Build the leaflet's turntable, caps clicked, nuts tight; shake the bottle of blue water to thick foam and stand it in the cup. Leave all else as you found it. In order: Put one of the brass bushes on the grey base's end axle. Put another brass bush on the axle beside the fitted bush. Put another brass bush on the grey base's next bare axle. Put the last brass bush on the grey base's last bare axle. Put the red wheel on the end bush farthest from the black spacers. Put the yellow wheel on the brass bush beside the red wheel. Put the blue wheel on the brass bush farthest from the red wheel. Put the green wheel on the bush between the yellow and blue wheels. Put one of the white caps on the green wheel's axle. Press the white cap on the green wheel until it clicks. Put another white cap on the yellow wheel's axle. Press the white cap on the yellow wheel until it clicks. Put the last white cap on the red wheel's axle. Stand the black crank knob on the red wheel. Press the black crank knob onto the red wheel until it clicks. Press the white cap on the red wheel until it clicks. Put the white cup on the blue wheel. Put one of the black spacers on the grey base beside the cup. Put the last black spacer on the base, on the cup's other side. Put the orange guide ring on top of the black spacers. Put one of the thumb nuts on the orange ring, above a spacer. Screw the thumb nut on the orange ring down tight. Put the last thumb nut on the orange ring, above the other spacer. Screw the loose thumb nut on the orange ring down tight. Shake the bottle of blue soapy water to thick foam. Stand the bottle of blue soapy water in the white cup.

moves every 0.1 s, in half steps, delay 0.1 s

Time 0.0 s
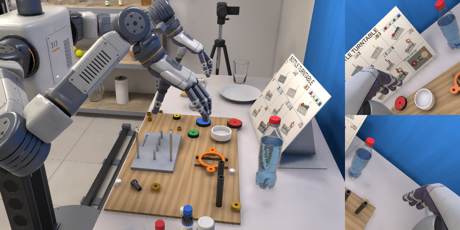C528 R506588428500600500599500485096t515488623i521606624m504606625r487607622l472604602e427585388 L517601525500600500401500515096t515512623i521394624m504394625r487393622l472396602e484576609

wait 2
Li501500500r500511501l500502501
Li502500500m501500500r500542494l502524507
Li502500500m502500500r502564467l506554496
Lr503552448l507562468
Lr502524453l504538454
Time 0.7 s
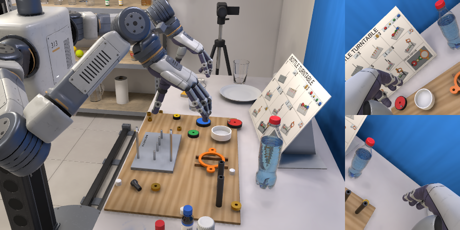C528 R506588428500600500599500485096t515488623i521606624m504606625r487607622l472604602e427585388 L517601525500600500401500515096t515512623i523395624m505394625r488436614l474422609e484576609

Li501500500l502512463
Ll500499483
Lr500500498
Lr500500499
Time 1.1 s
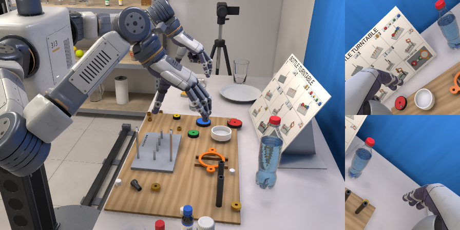C528 R506588428500600500599500485096t515488623i521606624m504606625r487607622l472604602e427585388 L517601525500600500401500515096t515512623i524395624m506394625r490460568l478461562e484576609

R500502503501500502500
R497506507504498502500 Ll501500499
R495510513506496505500e495498496
R493514517509494506500e492496496
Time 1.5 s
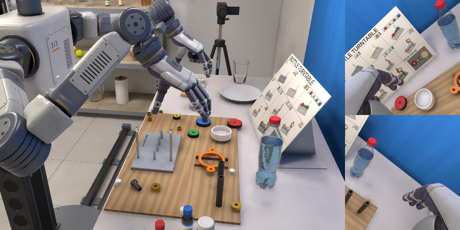C528 R505588429499600502599501486096t515488623i521606624m504606625r487607622l472604602e427585388 L517601525500600500401500515096t515512623i524395624m506394625r490460567l479461560e484576609

R491518521511492509500e492496496
R487522526515492511500e492494496
R483524532518492514500e491494494
R480526534520492515500e488492494
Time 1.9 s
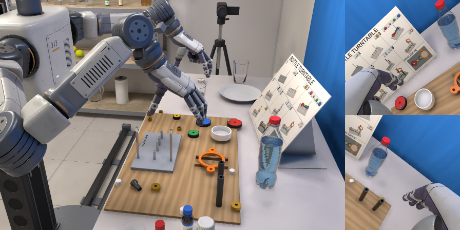C528 R503592434492599510599509492096t515488623i521606624m504606625r487607622l472604602e426584387 L517601525500600500401500515096t515512623i524395624m506394625r490460567l479461560e484576609

R476526539524492517500e484492492
R471526542527492520500e484492492
R467524543532492524500e485494493
R464522545536494526500e481490491
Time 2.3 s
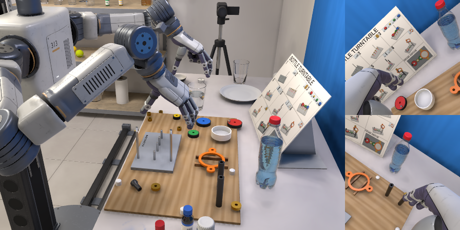C528 R497598443478594526597523501096t515488623i521606624m504606625r487607622l472604602e423582386 L517600525500600500401500515096t515512623i524395624m506394625r490460567l479461560e484576609

R462518547540498528500e483494493
R460512548541502530500e479492491
R460504548545504532500e480492492
R463494548549510534500e476488490
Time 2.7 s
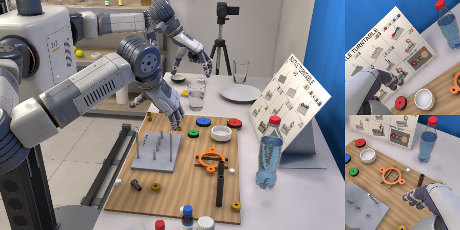C528 R488600454460577550591541511096t515488623i521606624m504606625r487607622l472604602e420581384 L517601525500600500401500515096t515512623i524395624m506394625r490460567l479461560e484576609

R469484546554516538500e477490492
R479470547559522542500e477492492
R495456545562532546500e481492494
R513440542567544553500e481490494
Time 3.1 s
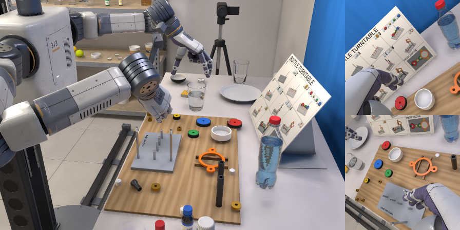C528 R482594465452539578579558520096t515488623i521606624m504606625r487607622l472604602e415579382 L517600525500600500401500515096t515512623i524395624m506394625r490460567l479461560e484576609

R537422538574554563500e481494494
R561410528579564574500e488498496
R579410510580564581500e493496497
R585420496579562586500
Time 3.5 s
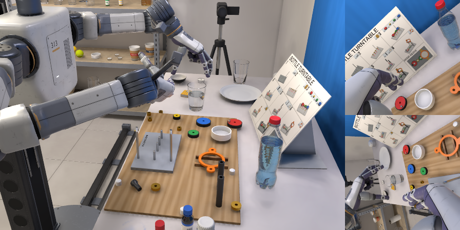C528 R493576472485476596556578529096t515488623i521606624m504606625r487607622l472604602e412577381 L517600525500600500401500515096t515512623i524395624m506394625r490460567l479461560e484576609

R584432484579556586500
R579448476577550585500
R574464467577546585500
R570482460580542585500
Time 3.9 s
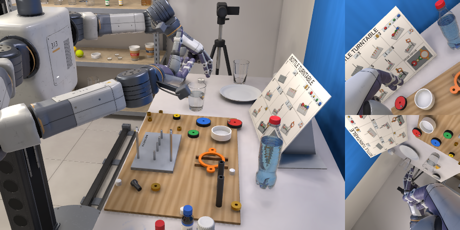C528 R512562467546439565522578558096t515488623i521606624m504606625r487607622l472604602e412577381 L517601525500600500401500515096t515512623i524395624m506394625r490460567l479461560e484576609

R562500456583540583500
R552516456586538583500
R540530457586536579500
R530542459584536577500e506500501
